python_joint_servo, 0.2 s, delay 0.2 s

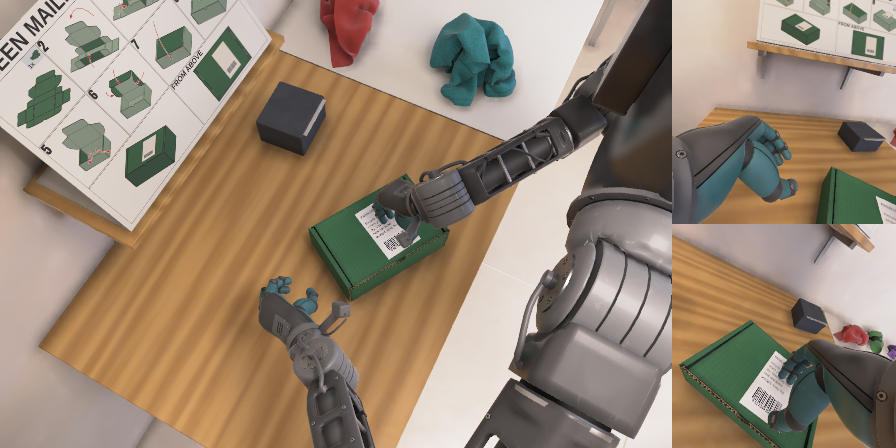R joints 3 7 -61 102 -23 -94 82, 318 33 113, -13 6 -99, 91 -40 -14, 48, tips 15 15 124, 24 78 126, 6 78 125, -10 40 66. L joints 8 73 -59 113 -24 -14 138, 411 241 161, 13 -66 -74, -98 -20 1, 28, tips 16 -26 124, 24 -69 125, 7 -69 125, -10 -40 66. Torso joints 554. Base. Camera 161 483 1138, 23 -36 -91, -88 -47 -4
right.servo_j([0.053, 0.115, -1.059, 1.782, -0.398, -1.649, 1.429])
right.gripper.move(0.048)
right.move_thumb(0.015, 0.015, 0.124)
right.move_index(0.024, 0.078, 0.126)
right.move_middle(0.006, 0.078, 0.125)
right.move_ring(-0.010, 0.040, 0.066)
left.servo_j([0.146, 1.266, -1.022, 1.977, -0.426, -0.245, 2.415])
left.gripper.move(0.028)
left.move_thumb(0.016, -0.026, 0.124)
left.move_index(0.024, -0.069, 0.125)
left.move_middle(0.007, -0.069, 0.125)
left.move_ring(-0.010, -0.040, 0.066)
torso.move(0.554)
base.move(0.000, 0.000, 0.000)

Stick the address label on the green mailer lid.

right.servo_j([0.100, 0.144, -1.011, 1.737, -0.335, -1.592, 1.407])
right.gripper.move(0.049)
right.move_thumb(0.015, 0.015, 0.125)
right.move_index(0.024, 0.079, 0.126)
left.servo_j([0.147, 1.267, -1.023, 1.977, -0.425, -0.245, 2.415])
left.move_index(0.024, -0.068, 0.126)
left.move_middle(0.006, -0.069, 0.125)
left.move_ring(-0.010, -0.040, 0.065)
